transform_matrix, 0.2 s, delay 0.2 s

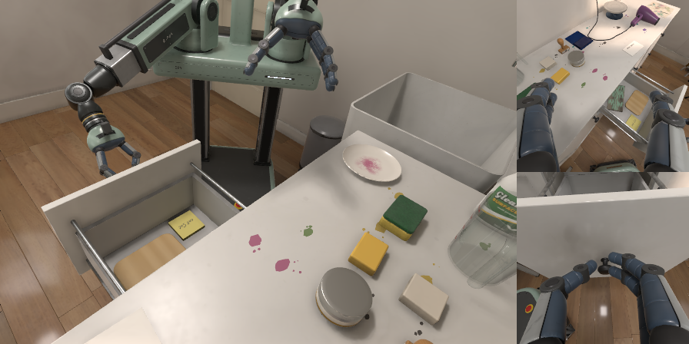R 574 -272 763, 58 58 -58, 71 -71 0, 16, tips 0 -17 146, 12 16 147, -12 16 147. L 639 95 1106, 77 -11 -63, -14 -99 0, 126, tips 0 77 144, 12 -76 146, -12 -76 146. Camera 1156 -3 1316, -75 9 -66, 3 99 11
right matrix: 0.408 0.705 0.580 0.574 0.407 -0.709 0.576 -0.272 0.817 0.000 -0.576 0.763; gripper: 0.016; thumb: 0.000 -0.017 0.146; index: 0.012 0.016 0.147; middle: -0.012 0.016 0.147
left matrix: 0.622 -0.143 0.770 0.639 -0.094 -0.990 -0.108 0.095 0.778 -0.005 -0.629 1.106; gripper: 0.126; thumb: 0.000 0.077 0.144; index: 0.012 -0.076 0.146; middle: -0.012 -0.076 0.146

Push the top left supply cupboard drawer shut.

right matrix: 0.408 0.705 0.580 0.574 0.407 -0.709 0.576 -0.272 0.817 0.001 -0.576 0.763
left matrix: 0.611 -0.088 0.787 0.631 -0.055 -0.996 -0.068 0.120 0.790 -0.001 -0.613 1.122; thumb: 0.000 0.077 0.145; middle: -0.012 -0.077 0.146
